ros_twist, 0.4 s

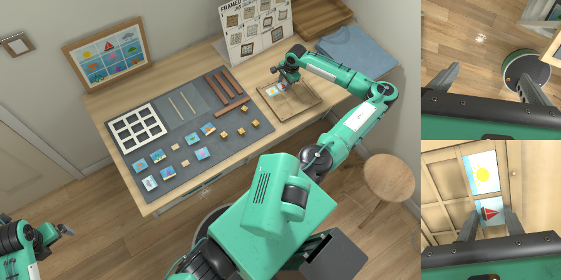R 437 -616 25, -2 1 -100, 98 -22 -2, 46. L 423 521 267, 0 0 -100, 0 -100 0, 110. Base. Camera 75 247 1188, 29 -30 -91, -67 -74 3

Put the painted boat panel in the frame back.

right_twist: {linear: {x: 0.000, y: -0.001, z: -0.002}, angular: {x: 0.00, y: -0.01, z: 0.00}}
right_gripper: {position: 0.050}
left_twist: {linear: {x: 0.000, y: 0.000, z: 0.000}, angular: {x: 0.00, y: 0.00, z: 0.00}}
left_gripper: {position: 0.110}
cmd_vel: {linear: {x: 0.000, y: 0.000}, angular: {z: 0.000}}
